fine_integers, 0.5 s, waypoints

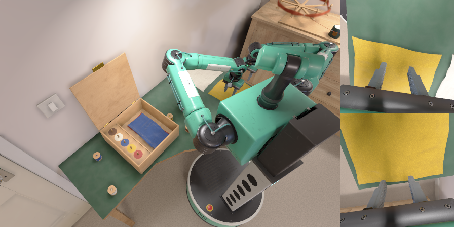R 414 -332 88, -1 0 -100, 94 35 -1, 45. L 356 -154 92, 0 0 -100, 94 34 0, 45. Base. Camera -183 548 1019, 51 -27 -82, -49 -87 -2
41385,-33241,8806,-17924,-25703,16,4518,35640,-15439,9192,18056,25692,67,4509,0,0,0

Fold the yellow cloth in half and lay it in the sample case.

41488,-33451,1304,-17925,-25702,15,4518,35846,-15697,1544,18057,25694,62,4509,-10,7,-2
